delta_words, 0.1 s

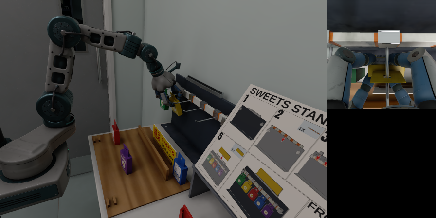R 71 337 816, 49 84 22, -24 38 -90, 36, tips 0 -27 156, 27 0 156, 0 28 156, -28 0 156. Base. Camera 1400, 3 43 90, 100 -7 0

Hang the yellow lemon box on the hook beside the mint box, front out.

R right 0 open 5t500498500i502500500m500502500r498500500 B500500500
